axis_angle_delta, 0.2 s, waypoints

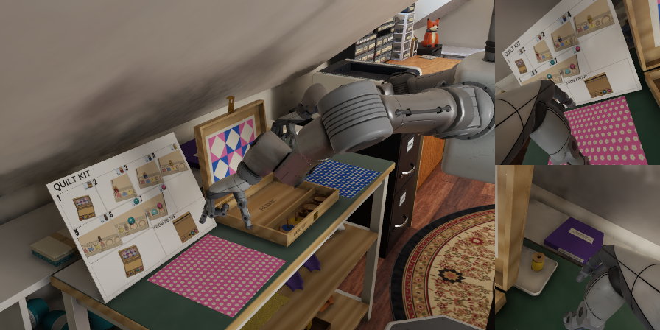R 733 -78 86, 0 21 -98, 100 0 0, 36, tips 13 14 134, 16 86 135, 7 47 80, -10 43 71. L 545 503 118, 0 0 -100, -90 -43 0, 73, tips 9 10 133, 17 -111 135, 7 -47 81, -11 -43 72. Base. Camera -113 1351 738, 52 -75 -40, -82 -57 0

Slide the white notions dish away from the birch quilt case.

right position: 2.7 4.3 -1.1; rotation: 0.61 -0.03 -0.79 5.1; gripper: 1.6; thumb: 0.1 1.7 -0.2; index: 0.2 -2.0 -0.3; middle: 0.0 0.0 -0.3; ring: -0.1 0.0 -0.3
left position: 0.0 0.0 0.1; thumb: 0.0 0.0 0.0; index: 0.0 -0.2 0.0; middle: 0.0 0.0 0.0; ring: 0.0 0.0 0.1
base: 0.0 0.0 0.0
